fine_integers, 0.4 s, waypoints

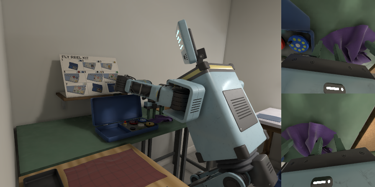R 472 -74 37, -1 -1 -100, 36 -93 1, 38. L 447 70 37, 0 0 -100, -14 -99 0, 38. Base. Camera -409 909 432, 75 -64 -18, -64 -77 5
47195,-7360,3664,30794,5732,-136,3782,44691,6968,3672,-31326,2197,27,3803,0,0,0

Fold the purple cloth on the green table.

47205,-7403,1023,30800,5721,-104,3782,44598,6840,904,-31333,2203,-6,3803,-5,0,-1
